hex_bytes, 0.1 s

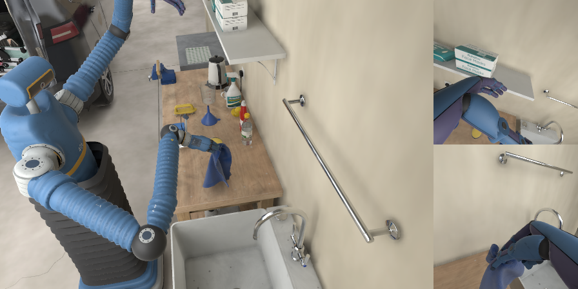R -54 923 1060, 52 72 47, 78 -18 -60, 4, tips 17 22 145, 15 42 143, 6 38 68, -9 36 57. L -222 374 1296, 43 53 -73, -79 -17 -59, 116, tips 15 27 139, 23 -111 142, 6 -111 142, -11 -112 137. Camera 1556, -4 65 76, 100 6 0

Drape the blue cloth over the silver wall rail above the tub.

8D283F72B7E38207B7FEE80080080080080080080D7FF7FA800800800800800800800800800000800800800800800800800800800800800800
